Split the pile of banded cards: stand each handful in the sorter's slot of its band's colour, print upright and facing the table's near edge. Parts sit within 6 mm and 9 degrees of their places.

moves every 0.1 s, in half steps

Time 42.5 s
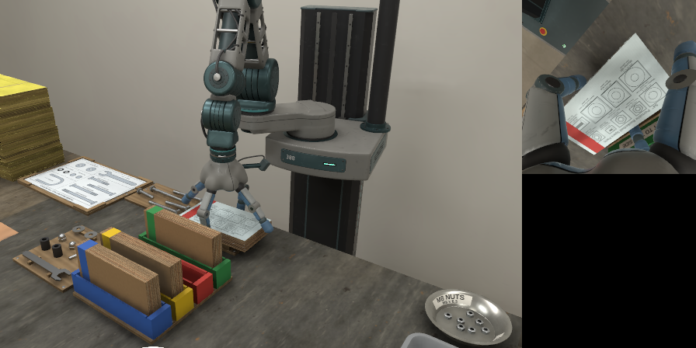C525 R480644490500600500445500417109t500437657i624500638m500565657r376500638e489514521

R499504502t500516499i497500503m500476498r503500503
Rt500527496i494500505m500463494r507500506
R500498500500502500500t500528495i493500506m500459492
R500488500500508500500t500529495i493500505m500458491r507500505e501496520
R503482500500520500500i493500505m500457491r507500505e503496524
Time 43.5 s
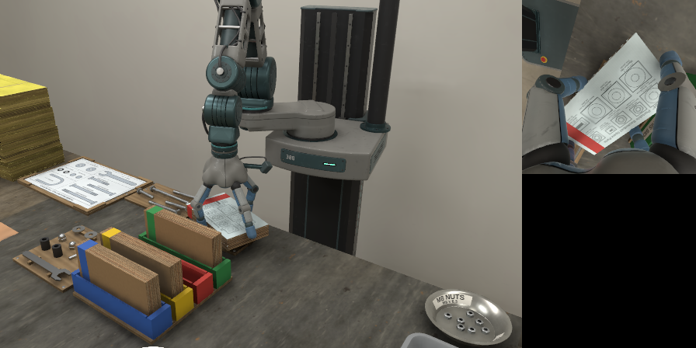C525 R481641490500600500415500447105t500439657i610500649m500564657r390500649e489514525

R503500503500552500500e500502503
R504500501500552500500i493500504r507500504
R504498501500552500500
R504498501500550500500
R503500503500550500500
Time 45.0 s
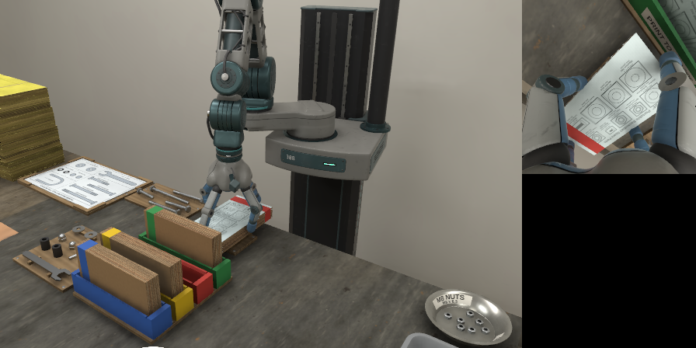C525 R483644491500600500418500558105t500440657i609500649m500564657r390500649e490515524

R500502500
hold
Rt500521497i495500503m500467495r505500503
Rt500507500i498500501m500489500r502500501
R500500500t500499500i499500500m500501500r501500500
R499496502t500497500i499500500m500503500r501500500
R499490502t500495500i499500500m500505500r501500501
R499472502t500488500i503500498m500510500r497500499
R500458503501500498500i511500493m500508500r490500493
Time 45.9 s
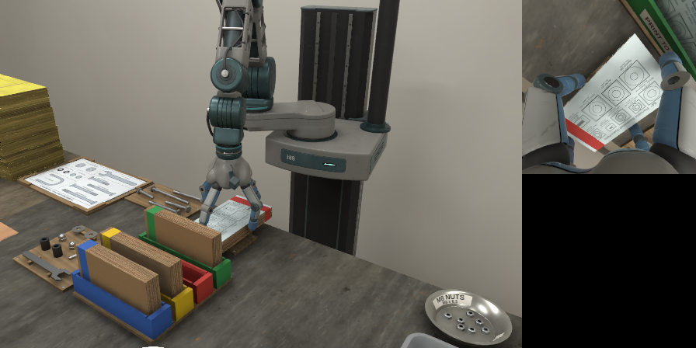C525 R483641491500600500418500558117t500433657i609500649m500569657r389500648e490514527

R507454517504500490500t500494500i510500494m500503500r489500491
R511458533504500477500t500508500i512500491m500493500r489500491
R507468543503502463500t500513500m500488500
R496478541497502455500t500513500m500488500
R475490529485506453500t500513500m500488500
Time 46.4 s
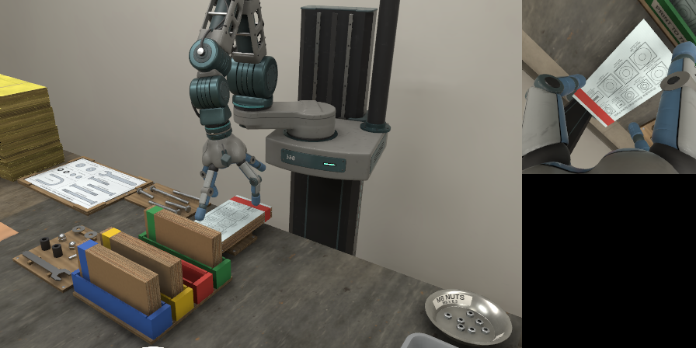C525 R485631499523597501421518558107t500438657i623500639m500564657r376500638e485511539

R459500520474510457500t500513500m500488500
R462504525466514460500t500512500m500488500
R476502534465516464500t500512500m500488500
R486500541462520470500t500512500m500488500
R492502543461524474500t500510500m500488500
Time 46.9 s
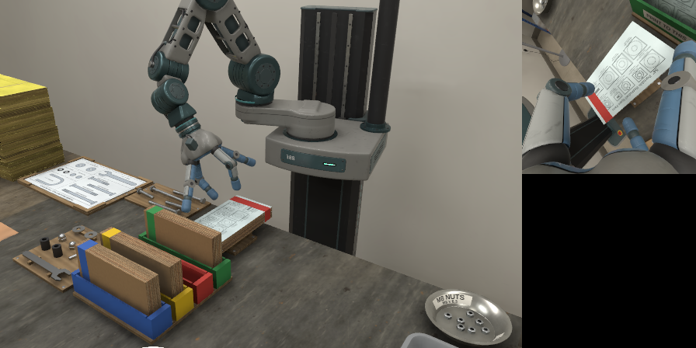C525 R478631506552581471440558555072t500457657i624500638m500548658r375500638e465518552

R499500544462528480500t500505500m500489500
R507496541468530485500t500503500m500495500
R512494532477526490500t500501500e485526572
R510496522484518494500t500505499i499500501m500494498r502500502e497522556
R506498511491510498500t500499500i500500499m500499500r501500500e502514531
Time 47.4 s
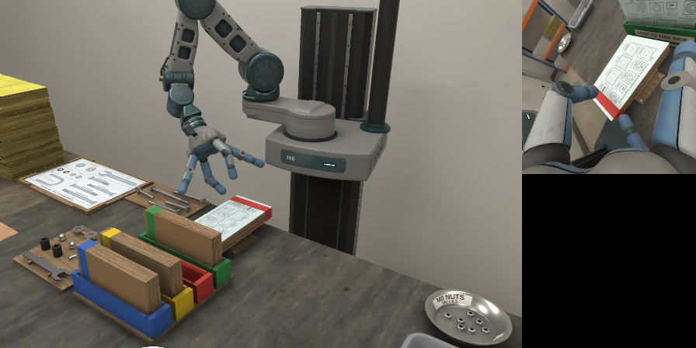C525 R480630514550563440460578548056t500463657i624500638m500538657r376500638e457525571

Rt500503499i499500500m500494498r501500501
Rt500498501i501500499m500501501r499500499
hold
hold
R502518501
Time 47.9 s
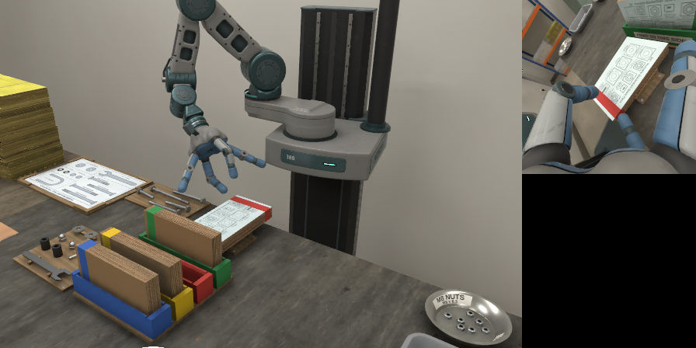C525 R480630515549562438461579548054t500463658i624500638m500537657r376500638e458526573

R503536500
R501546498501500498500
R501546498
R505544497
R508540497
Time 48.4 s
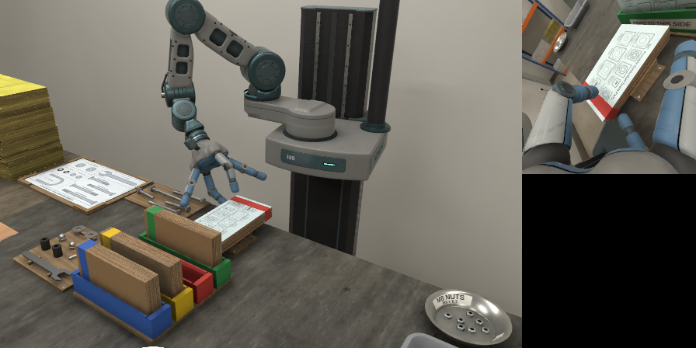C525 R480641514549562438462579548055t500463658i624500638m500537658r375500638e450535569

R514530493
R518522489
R520512486
R519504487501500498500
R511492494496500489500
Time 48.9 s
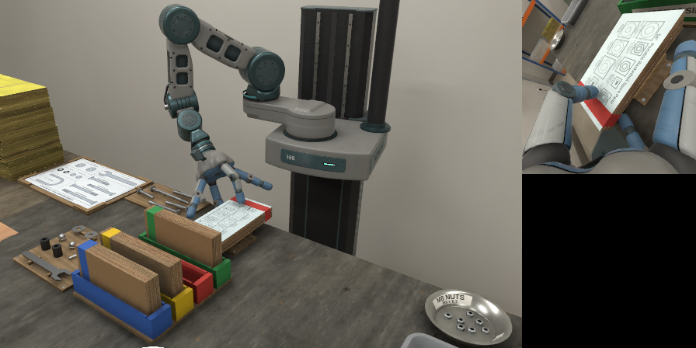C525 R485646511549562439462579548055t500463658i624500638m500537658r375500638e447540564

R498484499491500479500t500506500m500495500
R490480502491502471500
R487480502492504467500t500506500m500499500
R489482501492504464500t500506500
R487484502489506464500t500506500
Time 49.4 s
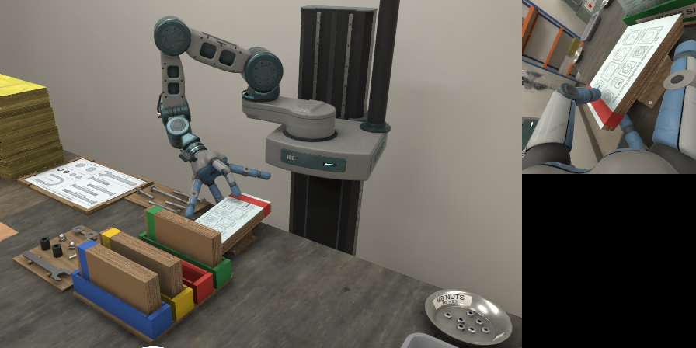C525 R483641511562542434485589543046t500470658i624500638m500535658r375500638e440549570

R487486502489508464500t500506500
R489488504489508464500t500506500
R492492503488508471500t500506500
R495496503487508478500t500506500
R497498503492506488500t500506500
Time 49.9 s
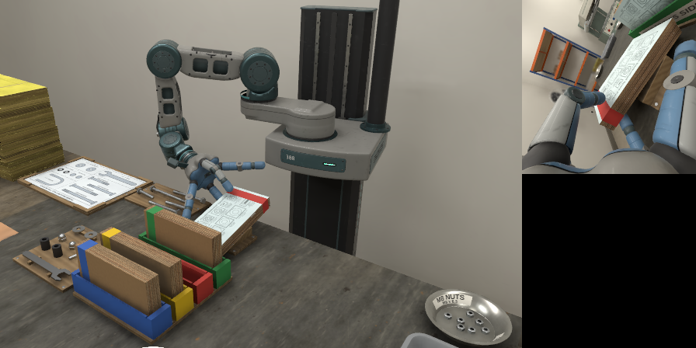C525 R481637512565517426513593533038t500479658i624500638m500536658r375500638e434566578

R497498500t500506500
Rt500506500
R500498500t500506500
R502496501t500506500
Rt500506499
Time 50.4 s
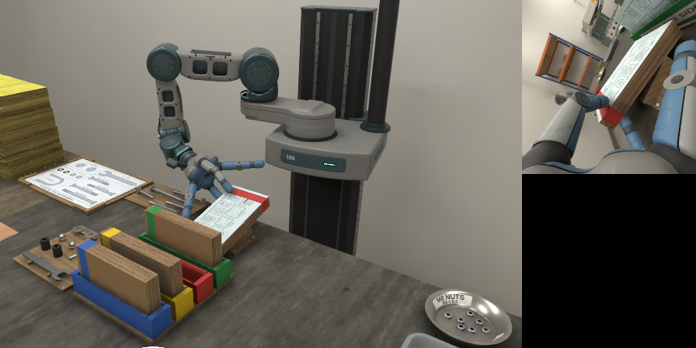C525 R481637512565515425515594532029t500488658i624500638m500536658r375500638e434567578

R500496500t500506499
Rt500505497i499500501m500490497r501500501
Rt500512492i494500505m500475490r504500503
R501498498t500519487i493500506m500462482r507500506
Rt500521485i493500506m500462480
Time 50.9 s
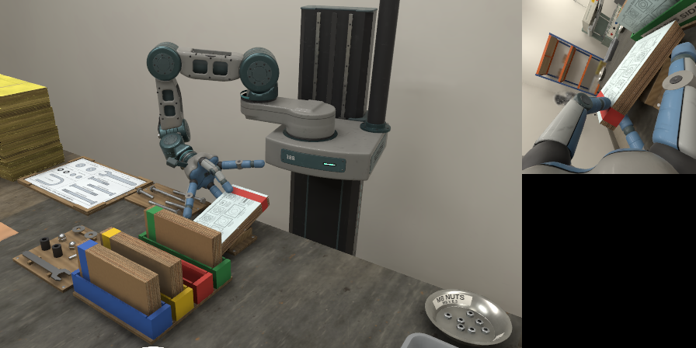C525 R481636512565515425515594532024t500492657i620500641m500535657r379500641e434566578

R500498500i493500505m500463481r507500505
Ri493500505r507500505
Ri493500505r507500505
Rt500520487i493500505r507500505
R500490500i493500505r507500505
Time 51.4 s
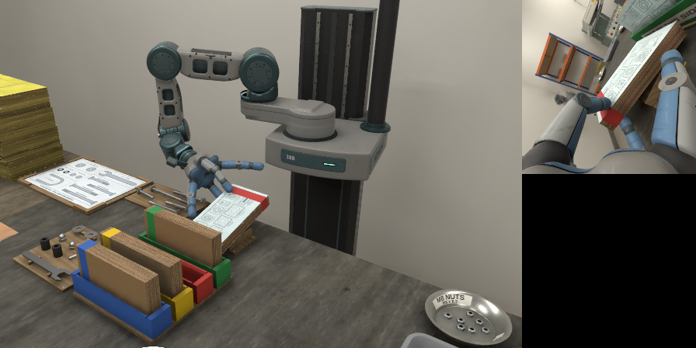C525 R481636512565515425515594532023t500492656i611500649m500534657r389500648e434566578

R502472501499498502500i493500504r507500504
R502460501498490511500i493500504r507500504
R500458500495478527500r508500504
R498462499494470537500i494500503r508500504e533420462
R495470496492466540500
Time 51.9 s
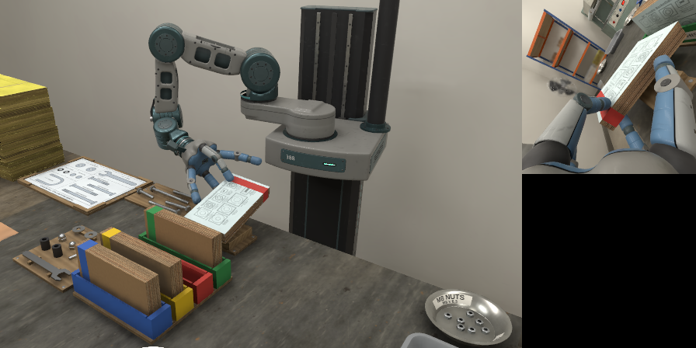C525 R481627512571525434495595531023t500492656i602500654m500534657r399500654e438551574

R491474495490464542500
R486474488490464542500i497500501
R482472481489466541500
R477470475489466541500
R472468468487466542500
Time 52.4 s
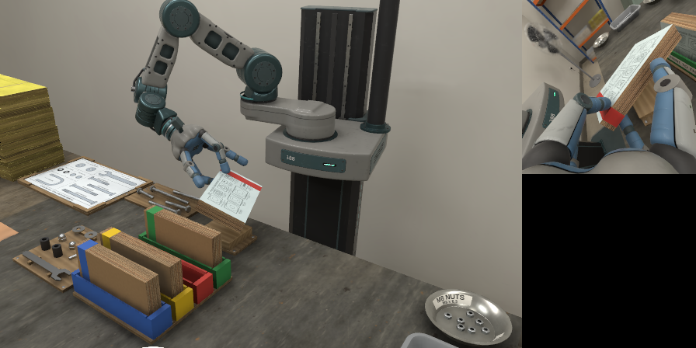C525 R477621510574549455452586514023t500492656i597500656m500534657r402500656e449534563

R470466461486466541500
R468462457486468541500
R464458453485468542500
R462456449483468541500
R461454448484466539500
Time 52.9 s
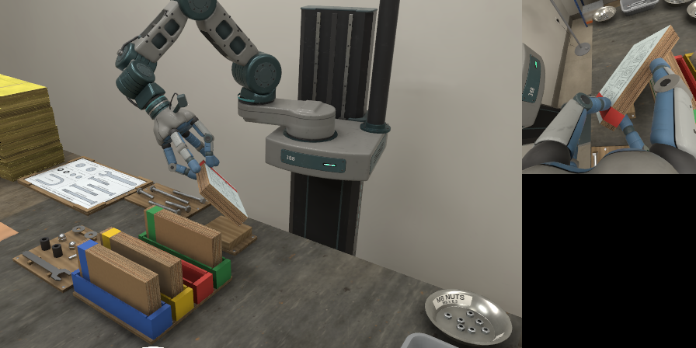C525 R467611498563571468422561485023t500492656i597500656m500534657r402500656e459523555

R459450446484468539500
R456446444483468541500e524486481
R455446442485466542500e520492480
R450448438486466541500
R444456430484468539500
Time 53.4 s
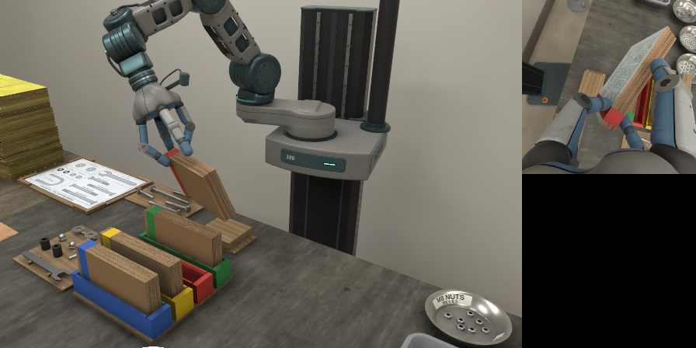C525 R454598484541587474416526453023t500492656i597500656m500534657r402500656e465520549

R438468422484466539500
R438486425486466535500
R442506429489470528500
R453518444493478520500
R469524463494484513500
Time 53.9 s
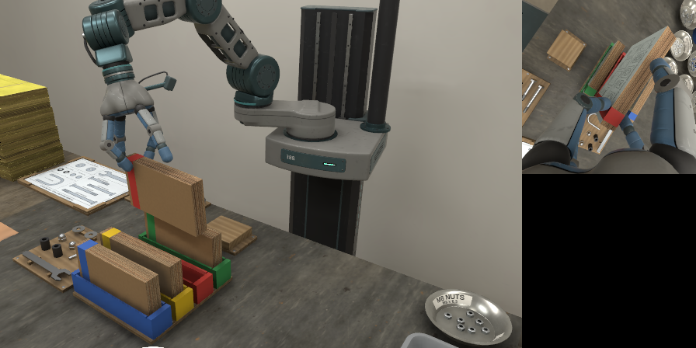C525 R439595465523594474430498429023t500492656i597500656m500534657r402500656e462524536

R484520481496490507500
R494512492
hold
hold
Rt500519488m500463480
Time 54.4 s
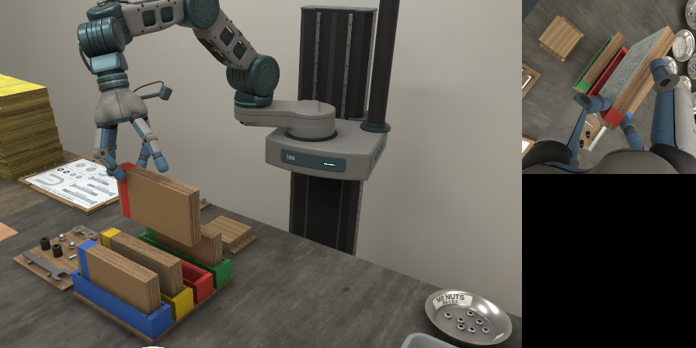C525 R437598462521594474433494426023t500492656i597500656m500534657r402500656e461527534

R499502502
R498516499500502497500
R497534497500502494500e485522495
R497552497
R497562497500500497500
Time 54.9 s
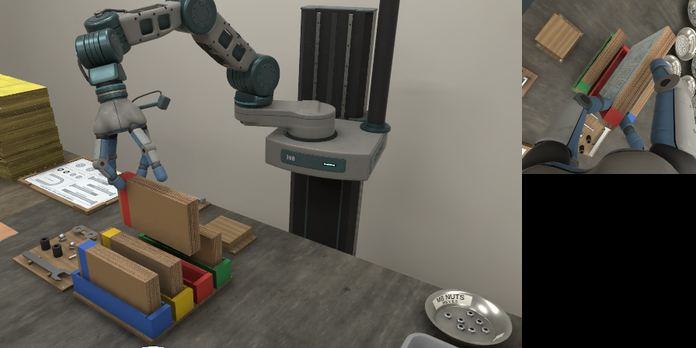C525 R436605462523594474432496427023t500491657i597500656m500534657r402500656e459530534

R500556497
R498546499498500499500
R500536500
R500528503
R502524501
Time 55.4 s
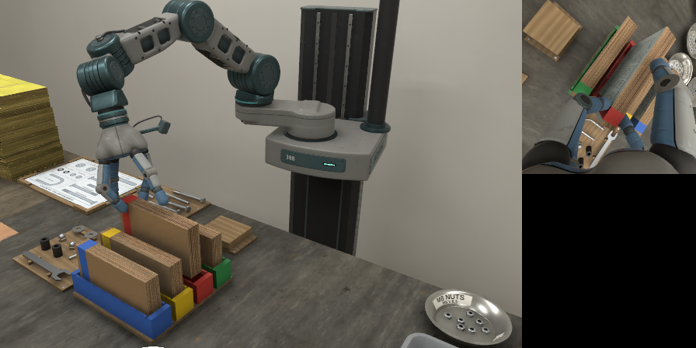C525 R436617462524593474432497426023t500491657i597500656m500534657r402500656e458534533

R500522500
R500528500
R500534500
R500536500
R500534500e496520499
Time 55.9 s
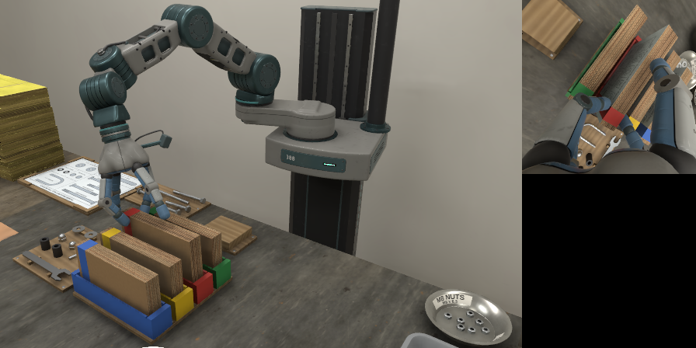C525 R436625462524593474432497426023t500491657i597500656m500534657r402500656e457537532

R500528500
R500518500
R500508500
hold
hold
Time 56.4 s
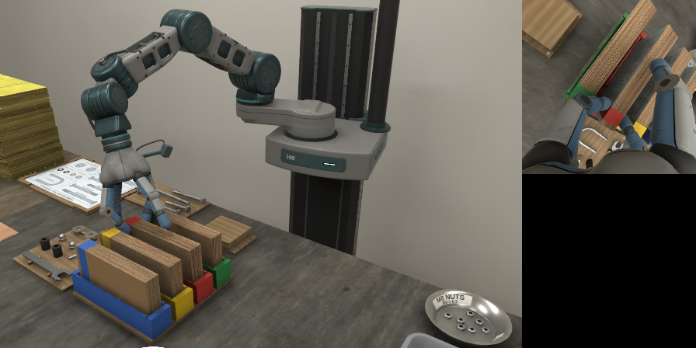C525 R436629462524593473433496426023t500491657i597500656m500534657r402500656e457540531

R497500497499500502500t500515491m500471487
R494498492497502503500t500505497m500490496
R491494489496504505500t500499500m500501500
R489488488
R494472495496502502500t500498500m500503500
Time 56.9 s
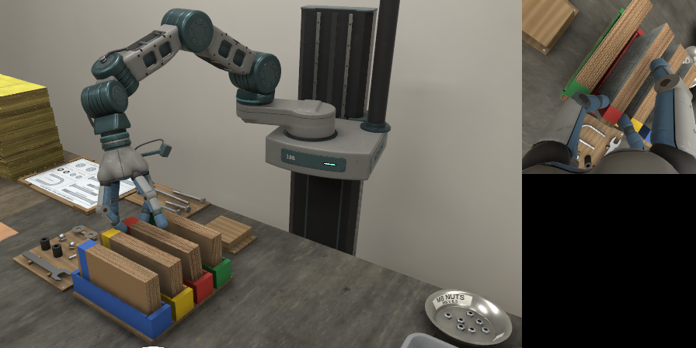C525 R435628460522593472432494427029t500487658i597500656m500535657r402500656e457540531

R500452500t500498499m500505500
R511428515t500477498i512500493m500516500r488500493
R522418530t500469499i518500490m500521500r485500491
R533422544t500470500m500515500r481500488
R541430554t500484500i517500488m500505500r484500489e538456560
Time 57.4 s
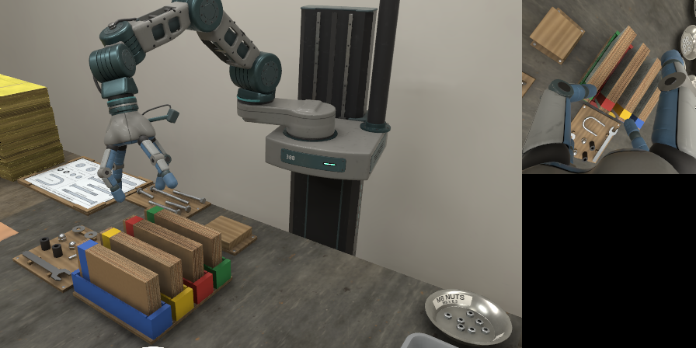C525 R439611466521593470431492428075t500459657i611500648m500553657r389500648e463529539

R546442560i512500491m500496500r489500492
R544452562m500493500r492500494
R538468551i505500496r495500496
R527480536
R514490517
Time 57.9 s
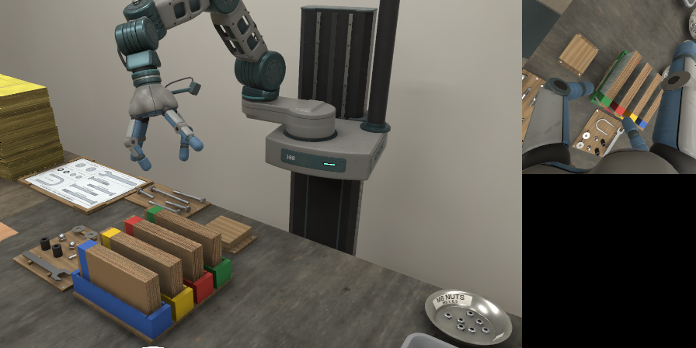C525 R449599480521593470431492428076t500453657i624500638m500548657r376500638e473520554

hold
R500502500
hold
hold
hold
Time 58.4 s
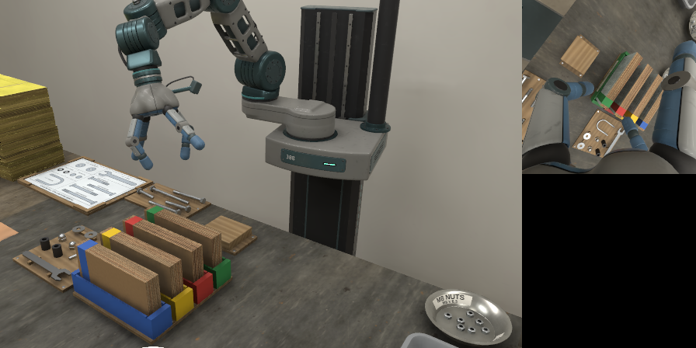C525 R449600480521593470431493428076t500453657i624500638m500548657r376500638e473519554

hold
hold
hold
hold
hold
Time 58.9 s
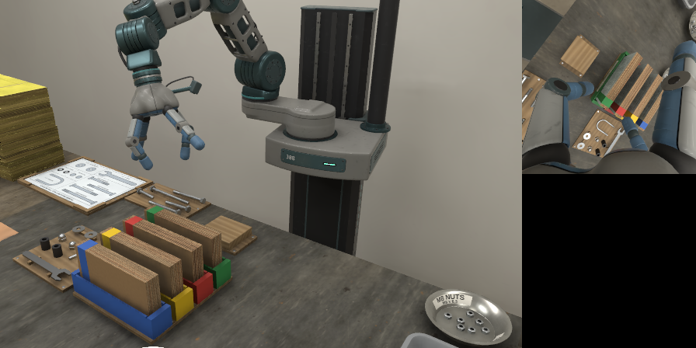C525 R449600480521593470431493428076t500453657i624500638m500548657r376500638e473519554

done
